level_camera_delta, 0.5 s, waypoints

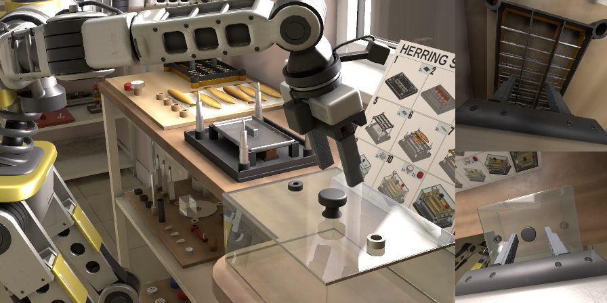R 134 336 783, 27 95 14, 44 0 -90, 55. L -91 490 1982, 0 100 0, -90 0 -43, 61. Base. Camera 539, -1 37 93, 100 3 0

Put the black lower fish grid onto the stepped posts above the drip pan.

R500500500 L500502500499500500460 B500500500
